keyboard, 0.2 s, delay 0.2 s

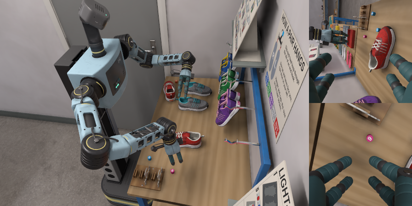R -5 905 589, 13 99 -5, -20 7 98, 25, tips 19 -20 131, 19 21 131, -19 21 131, -19 -21 131. L 65 820 964, -26 45 -86, 0 89 46, 88, tips 18 52 131, 19 -52 131, -19 -52 131, -19 52 131. Base. Camera 1835, -8 67 73, 99 12 0

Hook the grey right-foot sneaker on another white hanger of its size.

R> a6 r1 s1 q5 j1 L> d5 f4 w9 i5 q8 j10 x1
